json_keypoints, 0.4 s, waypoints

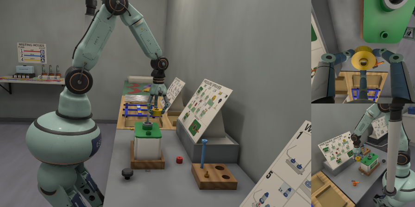R 338 158 957, 0 1 -100, -94 35 0, 50, tips 0 -32 146, 29 17 146, -29 17 146. Base. Camera 364 -1064 1278, -3 97 -22, 100 4 5
{"arm": {"points": [337.8, 156.6, 1077.4, 371.2, 145.9, 957.4, 305.4, 170.1, 957.4], "thumb": [0.0, -31.5, 145.9], "index": [28.9, 17.0, 146.4], "middle": [-29.3, 17.3, 146.3]}, "base": [0.0, 0.0, 0.000]}

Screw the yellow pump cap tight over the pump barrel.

{"arm": {"points": [300.1, 21.3, 1136.2, 327.8, 17.5, 1016.3, 273.4, 26.6, 1016.1], "thumb": [0.0, -2.5, 131.9], "index": [-8.4, -4.7, 122.7], "middle": [9.4, -4.1, 122.4]}}
